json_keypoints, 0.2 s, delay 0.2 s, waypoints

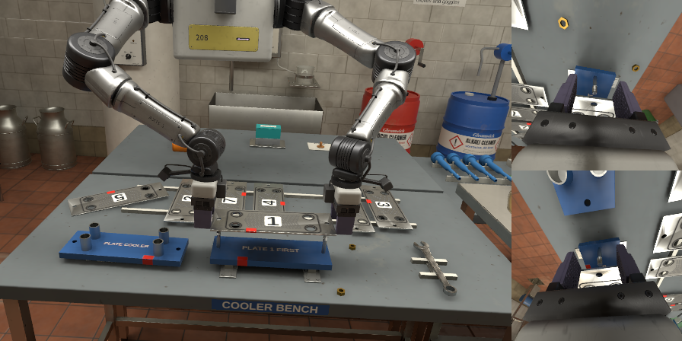R 504 -75 122, 0 -2 -100, -99 17 -1, 59. L 559 248 125, 0 3 -100, 99 -17 -1, 59. Base. Camera 1358 -112 606, -91 16 -39, 16 99 5
{"right": {"points": [503.6, -71.9, 241.5, 542.8, -81.6, 121.8, 464.7, -68.2, 121.4]}, "left": {"points": [559.7, 244.6, 244.5, 598.5, 241.1, 124.3, 520.3, 254.4, 124.8]}, "base": [0.0, 0.0, 0.000]}

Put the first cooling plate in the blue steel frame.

{"right": {"points": [504.9, -65.1, 244.5, 543.8, -71.4, 124.5, 465.7, -58.6, 124.6]}, "left": {"points": [557.5, 238.4, 245.5, 596.4, 231.9, 125.5, 518.3, 244.4, 125.5]}}
